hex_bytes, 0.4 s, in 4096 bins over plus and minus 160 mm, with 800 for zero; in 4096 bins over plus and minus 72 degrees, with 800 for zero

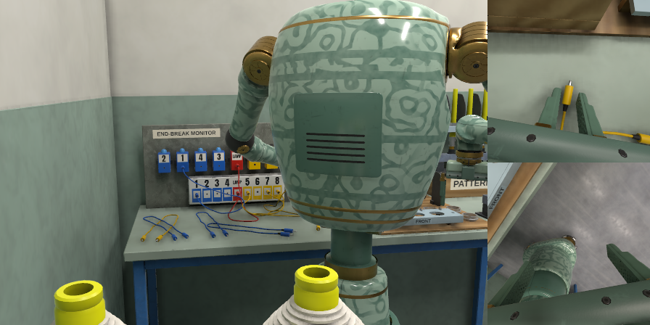R 634 337 1250, 0 100 0, 89 0 -45, 110. L 290 448 1559, 51 86 -5, -10 0 -99, 25. Base. Camera 470, 0 17 99, 100 1 0

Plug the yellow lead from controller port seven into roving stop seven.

8008008008008008000007E87FA835800800800C6E800800800
